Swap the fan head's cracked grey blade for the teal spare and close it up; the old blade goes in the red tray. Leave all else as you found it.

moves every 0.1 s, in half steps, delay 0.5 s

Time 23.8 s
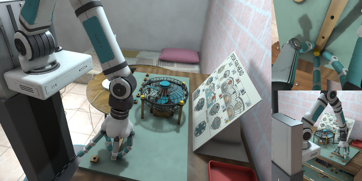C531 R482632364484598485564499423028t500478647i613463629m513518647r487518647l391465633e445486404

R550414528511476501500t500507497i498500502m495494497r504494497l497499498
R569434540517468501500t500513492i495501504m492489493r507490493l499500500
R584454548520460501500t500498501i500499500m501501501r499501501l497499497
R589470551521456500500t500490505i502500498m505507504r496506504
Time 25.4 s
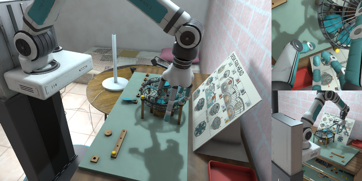C531 R540597398492598517599506511022t500481647i611465631m511515646r489515646l389464631e457491415

hold
hold
R497498497
hold
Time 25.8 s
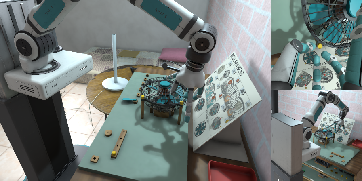C531 R547602402493597522597502523022t500481647i611464631m511515646r489515646l389464631e463497415

R497498497
hold
hold
R496498498
hold
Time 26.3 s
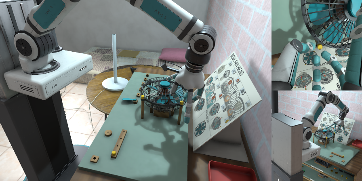C531 R547602402494597522597501522022t500481647i611464631m511515646r489515646l389464631e463497415

hold
R500510508
R500522518
R499524517500502500500
R498518510
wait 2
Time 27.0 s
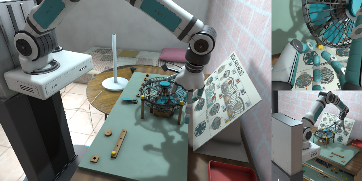C531 R547602402494597522597501522022t500481647i611464631m511515646r489515646l389464631e463497415

hold
hold
hold
hold
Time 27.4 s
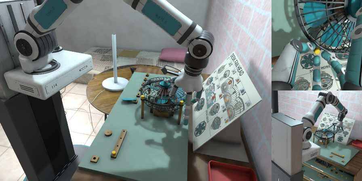C531 R547607405494597522598501522022t500481647i611464631m511515646r489515646l389464631e464498416

R499498501
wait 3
Rt500503500i502499498m498498500r502498500
Rt500505500m497496500r503497500
Rt500505500r503496500
Rt500504500m497496500r503496500
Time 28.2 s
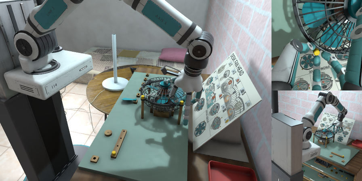C531 R548607406494597522598501522022t500481647i611464631m511515646r489515646l389464631e464498416

Rt500505498i501499499m497496498r502497498l499500498
Rt500516490i499500501m491488491r508488491l501500501
Rt500525481i496501504m486481484r513481484l504501503
Rt500525481i493502506m486481484l505502504
Rt500526480i493502506m486480483r514481484l506502505
Rt500528477m484478480r516479481l506502505
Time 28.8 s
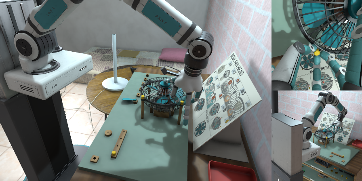C531 R548607406494597522598501522012t500486647i611464631m508512647r492512647l389464631e464498416

Ri492503506m484477479r516478480l506502504
Ri492503507l504501503
Rt500529476i493502506m484476478r516477479l502501502
Ri494502505m483476478r517477479l504501502
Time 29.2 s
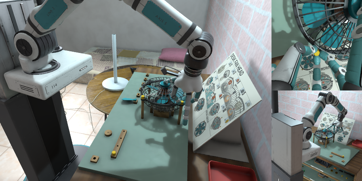C531 R547608406494597522598502522008t500489645i610464632m507510646r493510645l394466635e464498416

Ri492502506l501500501
Ri491503507l502500501
Ri491503507l503501501
Rl502501501
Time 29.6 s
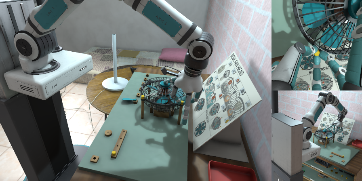C531 R547608406493597522598502522008t500489645i610465632m507510645r493510645l400467640e465498416

Rl502501501
Rl504501502
Ri501500500l492498494
Rm484476478l486495489
Ri504499496l484495488
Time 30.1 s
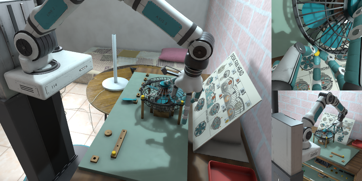C531 R547608406493597523598502522008t500489645i608465634m507510645r493510645l405469642e465499416

Ri504498496l489496491
Ri504498496
Ri506498494
hold
Ri501500499
hold
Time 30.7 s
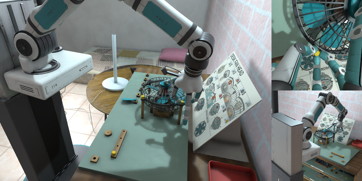C531 R548608406493597522598502522008t500489645i610464632m507510645r493510645l392465633e465498416

hold
R497492497500514500500
R496490498500528500500
R496488498500532497500
